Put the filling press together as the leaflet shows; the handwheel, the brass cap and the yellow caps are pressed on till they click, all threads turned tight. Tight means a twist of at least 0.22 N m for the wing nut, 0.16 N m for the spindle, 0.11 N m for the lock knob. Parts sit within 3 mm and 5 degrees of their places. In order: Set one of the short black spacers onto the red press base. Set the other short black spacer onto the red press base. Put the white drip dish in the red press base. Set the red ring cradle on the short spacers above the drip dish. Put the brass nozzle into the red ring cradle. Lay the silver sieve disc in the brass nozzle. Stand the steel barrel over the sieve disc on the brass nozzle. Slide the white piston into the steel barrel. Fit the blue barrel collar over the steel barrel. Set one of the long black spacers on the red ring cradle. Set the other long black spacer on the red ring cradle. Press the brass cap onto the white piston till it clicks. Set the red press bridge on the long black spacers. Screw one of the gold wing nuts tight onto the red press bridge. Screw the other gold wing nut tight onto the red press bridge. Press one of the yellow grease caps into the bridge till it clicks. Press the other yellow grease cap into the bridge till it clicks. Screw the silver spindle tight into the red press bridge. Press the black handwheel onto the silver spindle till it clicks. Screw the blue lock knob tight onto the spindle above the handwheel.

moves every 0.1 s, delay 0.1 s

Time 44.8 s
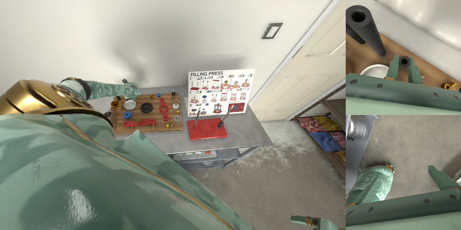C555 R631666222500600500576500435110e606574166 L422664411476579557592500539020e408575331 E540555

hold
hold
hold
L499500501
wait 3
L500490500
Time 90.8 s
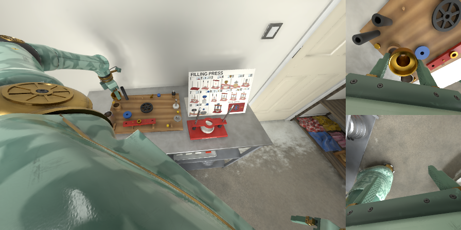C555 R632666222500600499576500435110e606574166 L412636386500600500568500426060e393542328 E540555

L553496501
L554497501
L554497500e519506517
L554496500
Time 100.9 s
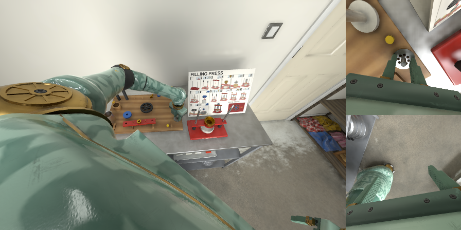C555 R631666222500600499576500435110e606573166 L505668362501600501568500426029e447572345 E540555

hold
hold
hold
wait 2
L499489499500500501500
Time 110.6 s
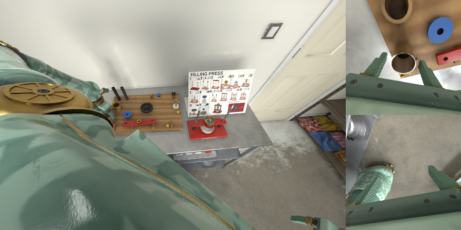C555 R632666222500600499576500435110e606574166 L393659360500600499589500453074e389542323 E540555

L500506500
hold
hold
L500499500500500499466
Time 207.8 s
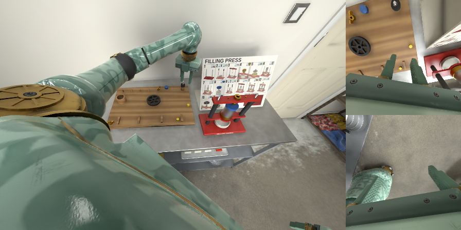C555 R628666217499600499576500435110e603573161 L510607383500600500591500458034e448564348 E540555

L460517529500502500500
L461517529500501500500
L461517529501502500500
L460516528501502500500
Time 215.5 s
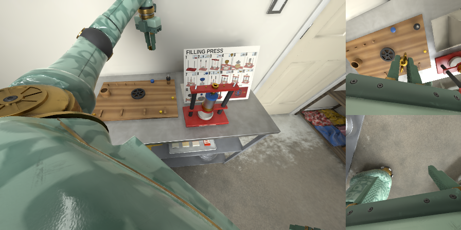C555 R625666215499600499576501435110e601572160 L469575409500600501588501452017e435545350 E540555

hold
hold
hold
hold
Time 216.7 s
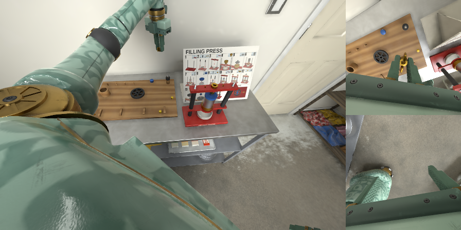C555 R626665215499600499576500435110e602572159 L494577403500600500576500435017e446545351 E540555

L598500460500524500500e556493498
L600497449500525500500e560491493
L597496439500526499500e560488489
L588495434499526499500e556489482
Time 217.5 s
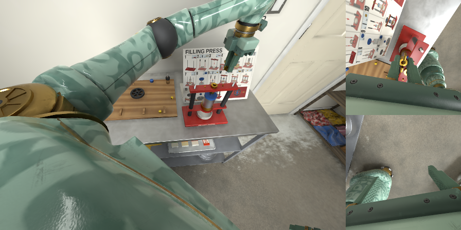C555 R626665215499600499576500435110e602572159 L560575355500600501520501402017e490536339 E540555

L513499482499505500500
L504499495
hold
L499500500500500499500
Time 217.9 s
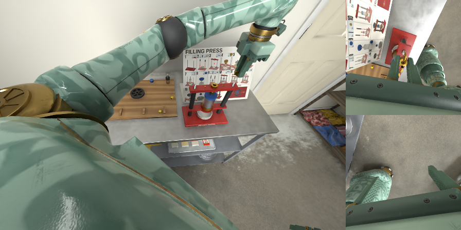C555 R626665215499600499576500435110e602572159 L562575352500600500517500401017e493536337 E540555

L499499500
L499502500
L499509500
L499512500
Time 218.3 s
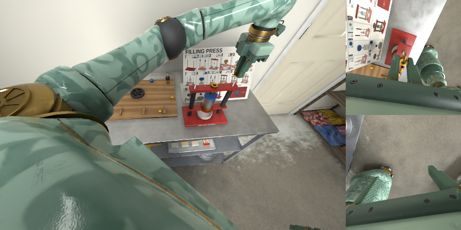C555 R626665215499600499576500435110e602572159 L562576352500600500517500401017e492537337 E540555

hold
hold
hold
hold
L500500500
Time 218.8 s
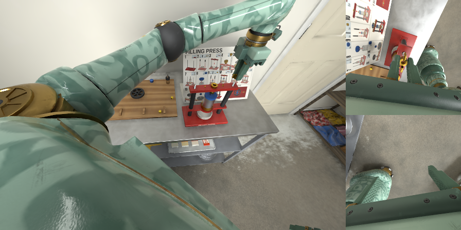C555 R626665215499600499576500435110e602572159 L562578352500600500517500401017e492538338 E540555

L500502499
L501504498
L501504498
L500504499
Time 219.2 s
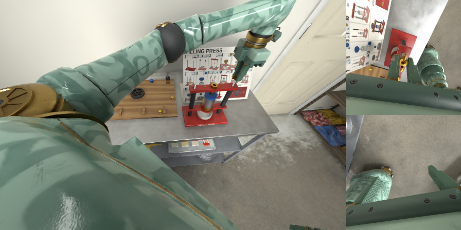C555 R626665215499600499576500435110e602572159 L563580351500600500517500401017e493539337 E540555

L500505499
L500505500
L500505500
L500505499
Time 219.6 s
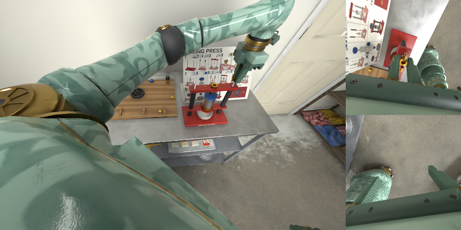C555 R626665215499600499576500435110e602572159 L563582351500600500517500401017e493540337 E540555

L499505499
L499505500
L500506500
L500505500
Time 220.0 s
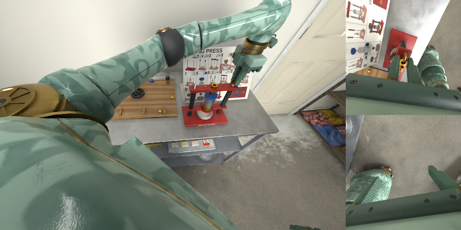C555 R626665215499600499576500435110e602572159 L563585351500600500517500401017e492542337 E540555

L500504500
L500504500
L500503500
L500499500
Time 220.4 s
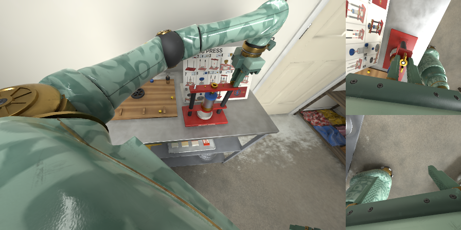C555 R626665215499600499576500435110e603572159 L563586351500600500517500401017e492543338 E540555

hold
hold
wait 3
L500500500500520500500
L500500500500539499500
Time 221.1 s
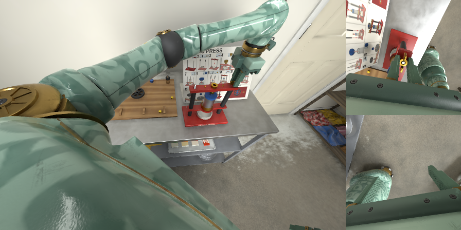C555 R626665215499600499576500435110e602572159 L563586351500600500505500400017e492543337 E540555

L500500500501546499500
L500500500501546500500
L500500500500546500500
L500500500500542500500
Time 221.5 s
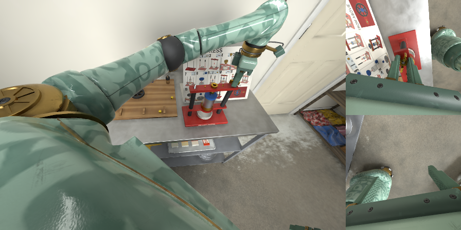C555 R626665215499600499576500435110e602572159 L563586351500600500447500415017e493547337 E540555

L500500500501526500500
L500500501500509499535
hold
L500500500
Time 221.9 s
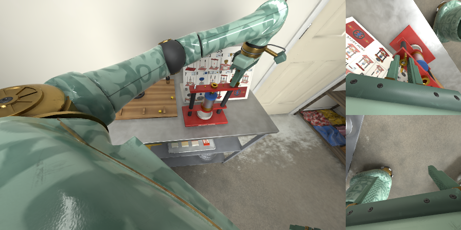C555 R626665215499600499576500435110e602572159 L563586351501600499423500437049e493548336 E540555

hold
hold
hold
L499495500
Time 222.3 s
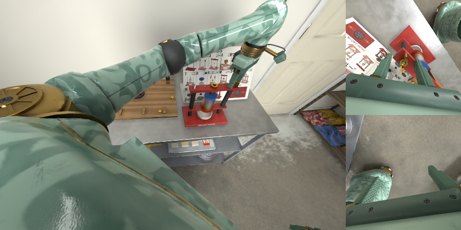C555 R626665215499600499576500435110e602572159 L563586351501600500423500436052e493548336 E540555

L499491499
L495492496
L493497492
L497499486500497500500
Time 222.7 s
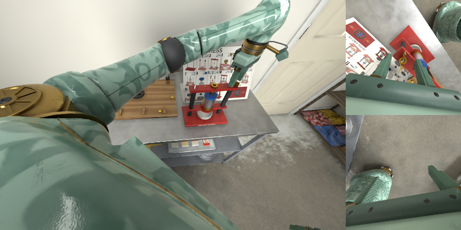C555 R626665215499600499576500435110e602572159 L561583350501600500423501436052e491547338 E540555

L504500481500494501500
L502500480500492501500
L495499482500493500500
L487499489500493500500
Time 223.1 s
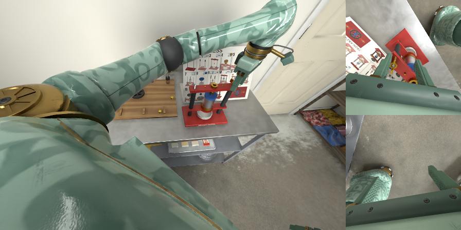C555 R626665215499600499576500435110e602572159 L561584342500600501429501429052e490546339 E540555

L483500496499493500500
L482500504499493500500
L484500510500493500500
L488500516500492500500
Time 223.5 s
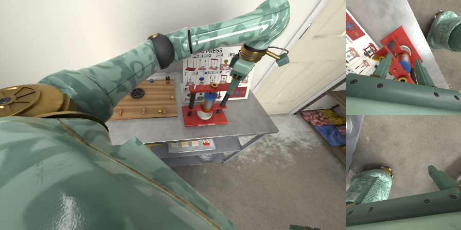C555 R626665215499600499576500435110e602572159 L555584342501600500437501423052e483546343 E540555

L495499518500492500500
L504499516500492501500
L513500512500493501500
L518501506501493500500
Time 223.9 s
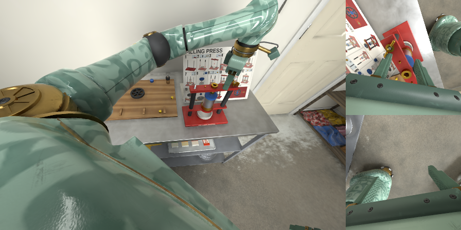C555 R626665215499600499576500435110e602572159 L556584349500600500447500415051e485545342 E540555

L521500498501492499500
L521499490500492499500e521499488
L519499484500493500500e518500488
L511500481500493500500
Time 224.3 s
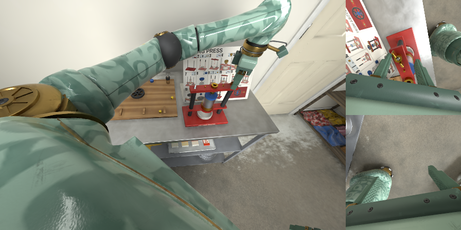C555 R626665215499600499576500435110e602572159 L564584346500600500458500409052e494544336 E540555

L502499482500493499500
L493499485500493499500
L486499489500493500500
L482500496500493500500
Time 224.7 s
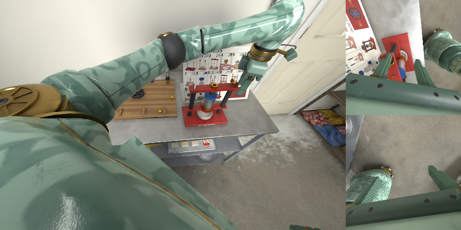C555 R626665215499600499576500435110e602572159 L562584339501600500468501405052e491544338 E540555

L480500503499493500500
L483500510499493501500
L488499515500493501500
L498500516500492500500
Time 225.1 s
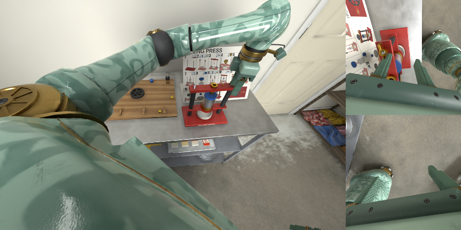C555 R626665215499600499576500435110e602572159 L556584342501600500477500403051e484543342 E540555

L507500516500492500500
L515500513500493500500
L521500507500493500500
L523500500501492500500
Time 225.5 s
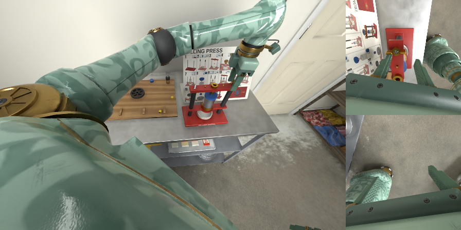C555 R626665215499600499576500435110e603572159 L562584348500600499490499401052e491542339 E540555

L522499493501493500500
L516499487500493499500
L509500484500493499500
L500500483500493499500
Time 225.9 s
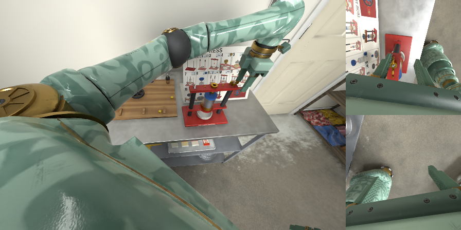C555 R626665215499600499576500435110e602572159 L568584344500600500501500400052e497541334 E540555

L492499484500493500500
L484499489500493500500
L480499496500493500500
L481500503499493500500
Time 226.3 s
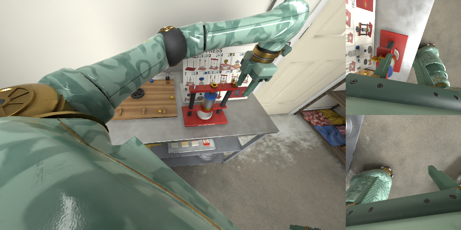C555 R626665215499600499576500435110e602572159 L563584339501600500512500401052e490541339 E540555

L484500509500493500500
L492500514500492501500
L500499518500492501500
L509499518500493500500
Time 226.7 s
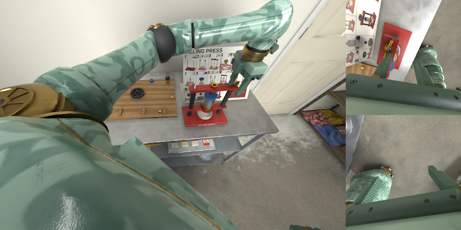C555 R626665215499600499576500435110e602572159 L559584343500600500522500402051e487540341 E540555

L517499515500493500500
L522500509500493500500
L523500501501493500500
L519500494501493499500
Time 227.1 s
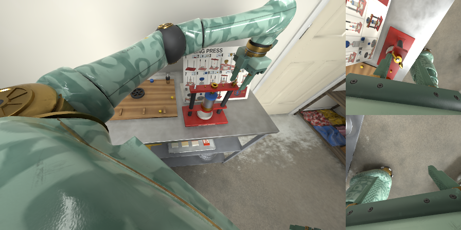C555 R626665215499600499576500435110e602572159 L566584348500600499532499405052e497539334 E540555

L514499488501493499500
L506499484500493499500
L498499482500493500500
L490499485500493500500
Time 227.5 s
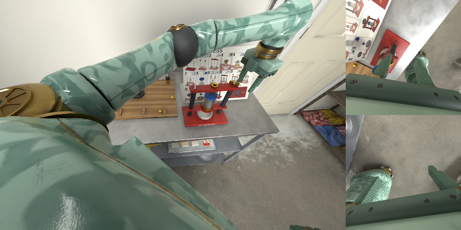C555 R626665215499600499576500435110e602572159 L571584342500600500544500410052e499538332 E540555

L484499489500492500500
L481500495499492500500
L481500502499493500500
L487500511500493500500
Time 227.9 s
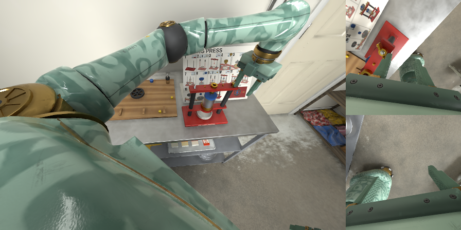C555 R626665215499600499576500435110e602572159 L564585340501600500553500415052e491538339 E540555

L494500517500493500500
L501500520500492501500
L507500521500493501500
L509500513500496500500
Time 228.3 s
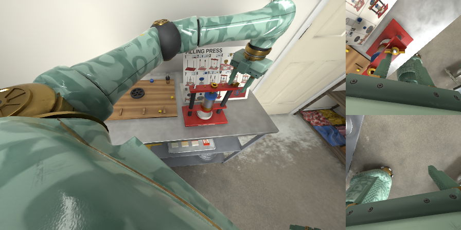C555 R626665215499600499576500435110e603572159 L563584347500600500562500422051e493538338 E540555

L504500505
hold
hold
L496499504500517500500
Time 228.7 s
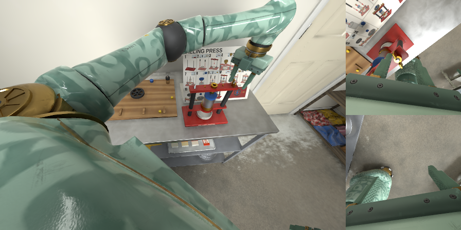C555 R626665215499600499576500435110e602572159 L565585349500600500564500423052e493538337 E540555

L493499508500532500500
L494500506500538499500
L498500502501538499500
L500500500501538500500
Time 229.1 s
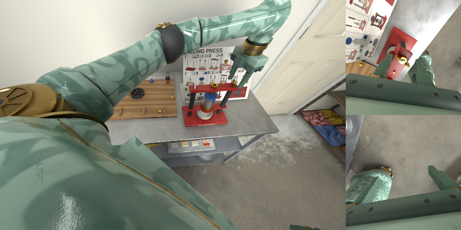C555 R626665215499600499576500435110e602572159 L563585351501600500523499403052e492541338 E540555

L500499499501535500500
L499500499500521500500
L499500500500507500475
hold
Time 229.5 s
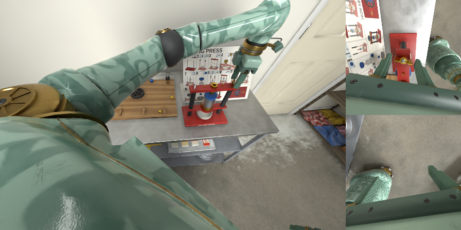C555 R626665215499600499576500435110e602572159 L563585351501600500482500402052e492542338 E540555

hold
hold
hold
hold
L500499500500522500500
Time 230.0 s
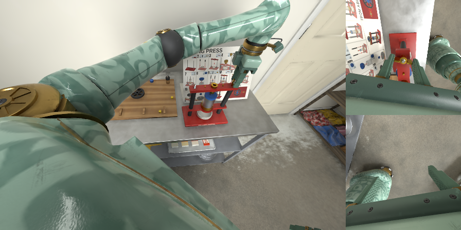C555 R626665215499600499576500435110e602572159 L563585351501600500482500402041e492542338 E540555

L500499500501544500500
L500499500501552500500
L500499501501553500500
L500499501501552499500e504512496
